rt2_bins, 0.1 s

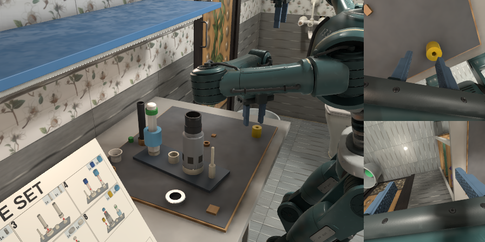R 309 -298 1191, 0 0 -100, 0 100 0, 110. L 296 36 924, -2 2 -100, -70 -71 0, 45. Base. Camera 67 1016 1427, 40 -79 -46, -89 -45 -1

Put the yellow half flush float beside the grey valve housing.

0 128 128 128 128 128 128 0 126 125 127 128 127 133 152 128 128 128
